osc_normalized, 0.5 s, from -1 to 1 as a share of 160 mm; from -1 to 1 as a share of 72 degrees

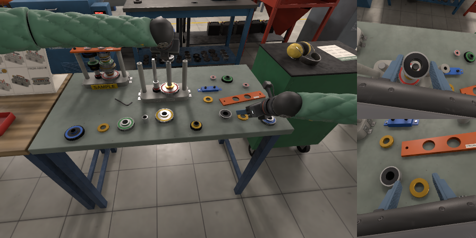R 680 -367 48, 67 24 -70, 34 -94 0, 65. L 886 -36 220, 70 -12 -71, -17 -98 0, 55. Base. Head -6 45. Camera 143 -12 577, 69 -7 -72, -10 -100 0

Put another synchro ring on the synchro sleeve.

[-0.001, 0.001, -0.182, 0.000, 0.000, 0.000, 0.54, -0.002, 0.002, -0.389, 0.000, 0.000, 0.000, 0.18, 0.000, 0.000, 0.000, 0.000, 0.000]
